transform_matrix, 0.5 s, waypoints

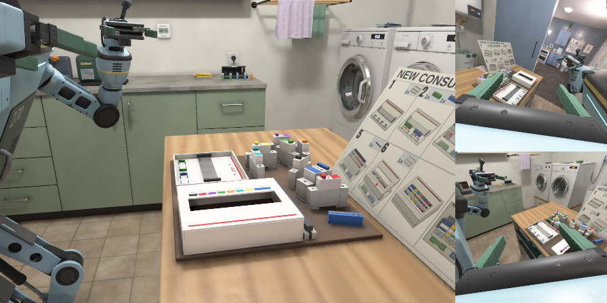R 261 -355 311, 63 72 -29, 78 -60 18, 110. L 401 133 342, 25 -97 -7, -96 -25 7, 110. Base. Camera 342 -931 344, 28 90 -33, 95 -30 -1
right matrix: 0.047 0.777 0.628 0.261 0.339 -0.604 0.722 -0.355 0.940 0.179 -0.292 0.311; gripper: 0.110
left matrix: 0.085 -0.965 0.250 0.401 -0.048 -0.254 -0.966 0.133 0.995 0.070 -0.068 0.342; gripper: 0.110
base: 0.000 0.000 0.000

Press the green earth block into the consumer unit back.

right matrix: 0.048 0.777 0.627 0.262 0.337 -0.604 0.722 -0.357 0.940 0.177 -0.291 0.310
left matrix: 0.086 -0.965 0.250 0.402 -0.050 -0.254 -0.966 0.131 0.995 0.071 -0.070 0.342
base: 0.033 -0.058 0.020
